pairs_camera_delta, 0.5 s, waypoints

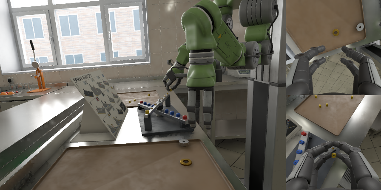R 153 -49 1119, -29 70 66, 82 -18 55, 0, tips 18 -8 146, 18 6 146, -18 15 147, -18 -12 147. L 158 67 509, 7 98 20, 39 -22 89, 41, tips 19 28 146, 18 -29 146, -18 -29 146, -18 29 146. Base. Camera 327, -7 -98 -20

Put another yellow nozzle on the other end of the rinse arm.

R: position x=-15 y=+7 z=+21 thumb thumb_x=+0 thumb_y=+3 thumb_z=-1 index index_x=+0 index_y=-3 index_z=-2 middle middle_x=+0 middle_y=-6 middle_z=-2 ring ring_x=+0 ring_y=+7 ring_z=-2 | L: position x=+0 y=+0 z=+0 grip=+1 thumb thumb_x=+0 thumb_y=+0 thumb_z=+0 index index_x=+0 index_y=+0 index_z=+0 middle middle_x=+0 middle_y=+0 middle_z=+0 ring ring_x=+0 ring_y=+0 ring_z=+0 | base forward=+0 left=+0 turn_left=+0.0
